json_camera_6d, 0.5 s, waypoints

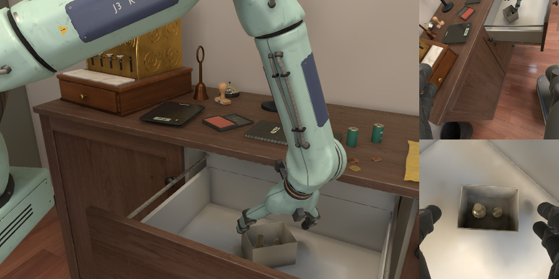R 153 196 872, -12 58 81, 97 -9 21, 135, tips 0 -80 177, 15 78 178, -15 78 178. L -591 -241 841, 75 54 37, -10 65 -76, 152, tips 0 92 177, 15 -91 178, -15 -91 178. Camera 645, 0 -92 -39
{"right": {"position": [0.153, 0.196, 0.872], "rotation": [-0.194, -0.812, 0.550, 0.974, -0.092, 0.208], "gripper": 0.135, "thumb": [0.000, -0.080, 0.177], "index": [0.015, 0.078, 0.178], "middle": [-0.015, 0.078, 0.178]}, "left": {"position": [-0.591, -0.241, 0.841], "rotation": [0.650, -0.535, -0.539, -0.097, 0.646, -0.757], "gripper": 0.152, "thumb": [0.000, 0.092, 0.177], "index": [0.015, -0.091, 0.178], "middle": [-0.015, -0.091, 0.178]}}

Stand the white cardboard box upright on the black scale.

{"right": {"position": [0.149, 0.235, 0.908], "rotation": [-0.193, -0.812, 0.550, 0.974, -0.091, 0.207], "gripper": 0.126, "thumb": [0.000, -0.076, 0.177], "index": [0.015, 0.075, 0.178], "middle": [-0.015, 0.075, 0.178]}, "left": {"position": [-0.591, -0.241, 0.842], "rotation": [0.650, -0.535, -0.539, -0.097, 0.646, -0.758], "gripper": 0.152, "thumb": [0.000, 0.092, 0.177], "index": [0.015, -0.091, 0.178], "middle": [-0.015, -0.091, 0.178]}}
